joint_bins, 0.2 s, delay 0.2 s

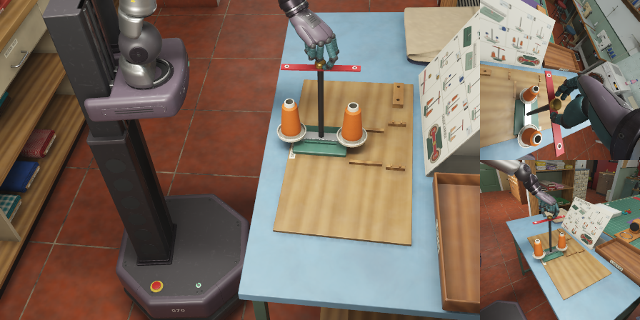R joints -4 11 -10 106 -33 38 59, 528 -95 304, -1 1 -100, 74 -68 -2, 36, tips 15 21 124, 24 72 126, 6 72 125, -10 41 64, -22 40 57. Torso joints 773. Base. Camera 465 -1248 1186, -10 68 -73, 99 3 -11

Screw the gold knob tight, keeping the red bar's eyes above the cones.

179 130 169 126 189 126 26 96 128 128 128 128 128 128 128 128 128 128 127 129 129 128 129 128 128 128 128
